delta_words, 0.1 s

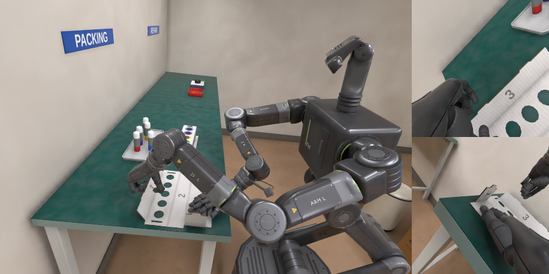R 102 602 560, -20 97 -9, -89 -22 -40, 31, tips 56 104 74, 27 145 96, 4 156 99, -18 146 96, -39 120 89. L -137 502 540, 13 99 -3, 97 -14 -22, 26, tips 16 -18 106, 17 -75 107, 6 -44 74, -10 -40 66, -22 -40 60. Base. Camera 1366, 5 46 88, 99 -10 0

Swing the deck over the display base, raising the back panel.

R right 2 down 20 away 1 tipright 1 close 1t500500500i500500499m501498503r500499502l500503496 L right 1 up 3 near 2 ccw 2 open 1i500500500m500500499r500500499l501500499 B500500500
